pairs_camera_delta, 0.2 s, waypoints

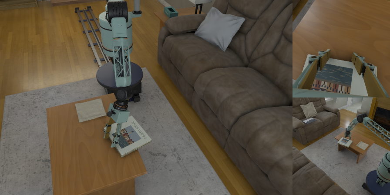R -233 273 1487, -31 89 34, -59 -46 67, 85. Base. Camera 1688, 1 -75 -67

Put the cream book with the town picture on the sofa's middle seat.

position x=+2 y=+0 z=+3 rotation rx=+0.5 ry=+0.3 rz=-0.2 | base forward=+0 left=+0 turn_left=+0.0
